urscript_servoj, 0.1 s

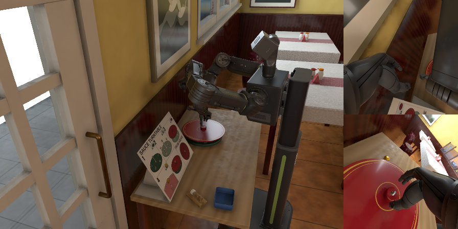R joints 111 -16 -134 90 -65 81 -5, 409 8 108, 0 0 -100, 3 -100 0, 56, tips 13 5 104, 20 74 105, 5 73 105, -9 34 55, -18 33 50. L joints 128 53 -108 121 93 -60 40, 468 130 360, 0 -1 -100, -87 50 0, 24, tips 13 -14 104, 13 -65 105, 5 -36 63, -8 -34 55, -17 -33 50. Torso joints 683. Base. Camera -182 1426 994, 44 -76 -47, -87 -49 -3
servoj([1.9297, -0.2761, -2.3374, 1.5743, -1.1379, 1.4089, -0.0808]) # right
rq_move(78) # right
set_thumb([0.013, 0.005, 0.104]) # right
set_index([0.020, 0.074, 0.105]) # right
set_middle([0.005, 0.073, 0.105]) # right
set_ring([-0.009, 0.034, 0.055]) # right
set_little([-0.018, 0.033, 0.050]) # right
servoj([2.2381, 0.9293, -1.8849, 2.1111, 1.6241, -1.0533, 0.7047]) # left
rq_move(178) # left
set_thumb([0.013, -0.014, 0.104]) # left
set_index([0.013, -0.065, 0.105]) # left
set_middle([0.005, -0.036, 0.063]) # left
set_ring([-0.008, -0.034, 0.055]) # left
set_little([-0.017, -0.033, 0.050]) # left
set_torso([0.683])
set_base([0.000, 0.000, 0.0000])

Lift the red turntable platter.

servoj([1.9162, -0.2797, -2.3461, 1.5668, -1.1445, 1.4020, -0.0801]) # right
rq_move(89) # right
set_thumb([0.013, 0.008, 0.104]) # right
set_index([0.020, 0.071, 0.105]) # right
set_middle([0.005, 0.070, 0.105]) # right
set_ring([-0.009, 0.034, 0.056]) # right
set_little([-0.017, 0.033, 0.049]) # right
set_ring([-0.009, -0.033, 0.056]) # left
set_base([0.000, 0.000, -0.0002])
